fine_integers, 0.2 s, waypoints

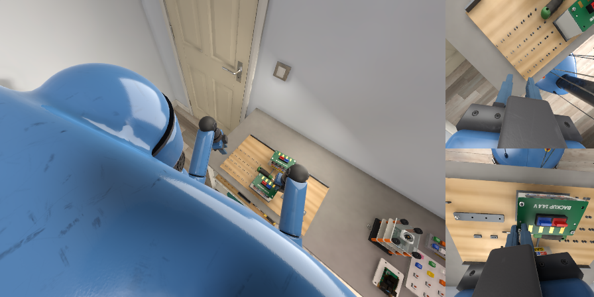R 415 -50 97, 0 0 -100, -24 97 0, 8. L 377 293 155, 20 -26 -95, -78 -62 0, 30. Base. Camera 79 43 874, 36 32 -88, 66 -75 0
41517,-4956,9725,-3832,31148,4,754,37726,29301,15507,26668,-12915,4439,3040,0,0,0

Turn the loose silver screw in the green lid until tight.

41473,-4922,9690,1293,31358,-5,0,37743,29335,15510,26693,-12854,4425,3040,-57,-57,-3
